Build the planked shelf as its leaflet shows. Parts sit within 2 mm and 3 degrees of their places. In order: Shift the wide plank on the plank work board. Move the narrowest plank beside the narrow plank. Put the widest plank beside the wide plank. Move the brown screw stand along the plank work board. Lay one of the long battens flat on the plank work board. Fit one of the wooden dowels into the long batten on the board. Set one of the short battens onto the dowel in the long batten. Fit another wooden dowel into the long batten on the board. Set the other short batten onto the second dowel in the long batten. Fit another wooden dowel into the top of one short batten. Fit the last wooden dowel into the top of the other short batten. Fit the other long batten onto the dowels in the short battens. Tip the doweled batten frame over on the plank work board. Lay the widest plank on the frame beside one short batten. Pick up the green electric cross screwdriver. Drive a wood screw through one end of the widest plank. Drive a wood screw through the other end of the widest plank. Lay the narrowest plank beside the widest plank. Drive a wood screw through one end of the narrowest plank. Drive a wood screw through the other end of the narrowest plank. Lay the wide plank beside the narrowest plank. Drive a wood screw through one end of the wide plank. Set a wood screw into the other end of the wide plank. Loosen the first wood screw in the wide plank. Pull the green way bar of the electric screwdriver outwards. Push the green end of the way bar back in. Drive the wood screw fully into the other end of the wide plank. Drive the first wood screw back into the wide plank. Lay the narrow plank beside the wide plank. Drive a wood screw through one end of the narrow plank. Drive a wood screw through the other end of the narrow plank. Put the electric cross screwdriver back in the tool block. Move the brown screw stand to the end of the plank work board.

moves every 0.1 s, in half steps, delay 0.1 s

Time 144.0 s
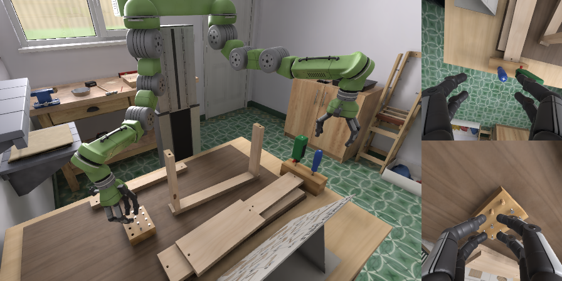C532 R429653375527596496517500599017t518483647i518516646m482516646r482484646e427596454 L617603424501600500427500568089t518552647i518448647m482448647r482552647e567544484

hold
hold
R502498503
hold
hold
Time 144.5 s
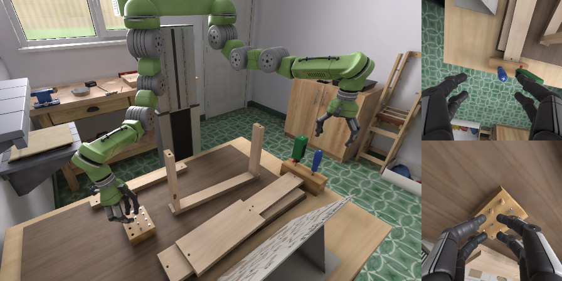C532 R429653375527596496517500599017t518483647i518516646m482516646r482484646e427596454 L617603424500600500427500568089t518552647i518448647m482448647r482552647e567544484

R501498502
hold
R501500502
R499510503
R499520503
R499524503
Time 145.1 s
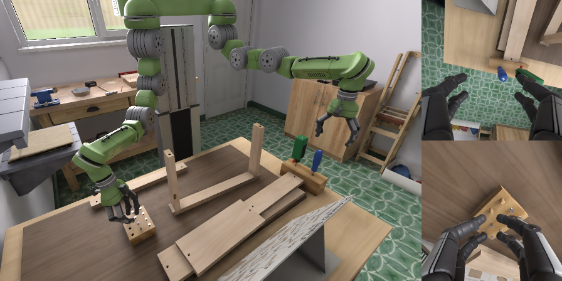C532 R429653375527596496517500599017t518483647i518516646m482516646r482484646e428596454 L617603424501600500427500568089t518552647i518448647m482448647r482552647e567544484

R500522500
hold
hold
R500502504
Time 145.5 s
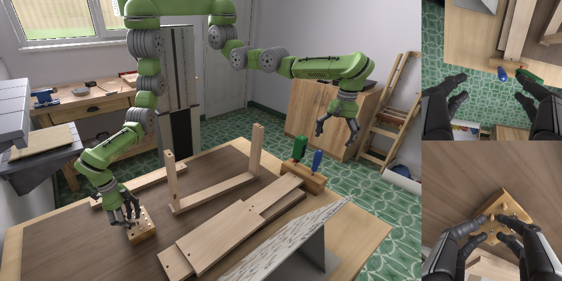C532 R429658375527596496517500599016t518484646i518516646m482516646r482484646e428597454 L617603424501600500427500568089t518552647i518448647m482448647r482552647e567544484

hold
Rt500502500i500498500m500498500r500502500
R499500503t500505500i500496500m500496500r500504500
R499498503
Rt500505500i500495500m500496500r500504500
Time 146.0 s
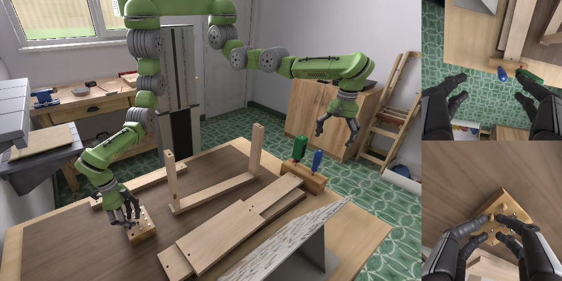C532 R429658375527596495517500599011t518487647i518514646m482514646r482486646e428597454 L617603424500600500427500568089t518552647i518448647m482448647r482552647e567544484

Rt500505500i500495500m500496500r500504500
Rt500505500i500495500m500496500r500504500
Rt500500499i500501500m500496500r500504500
Rt500499499i500500499m500496500r500504500
